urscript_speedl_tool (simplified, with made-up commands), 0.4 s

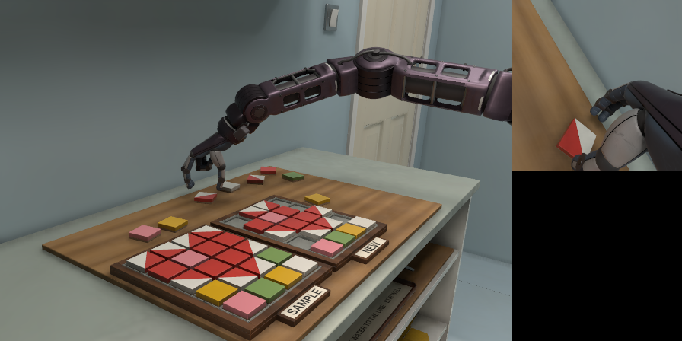R -97 312 981, 0 100 0, -98 0 17, 50, tips 13 8 105, 20 71 106, 6 71 105, -8 34 56, -18 33 50. Base. Camera 360, 1 27 96, 100 -4 0

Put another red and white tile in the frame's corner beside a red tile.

speedl(in_tool([-0.003, -0.003, 0.061, 0.00, 0.00, 0.00]), a=5)
rq_move(127)
set_thumb([0.000, 0.011, 0.000])
set_index([-0.001, -0.012, 0.000])
set_middle([0.000, -0.016, 0.000])
set_ring([0.000, 0.000, 0.000])
set_little([0.000, 0.000, 0.000])
set_base([0.000, 0.000, 0.000])
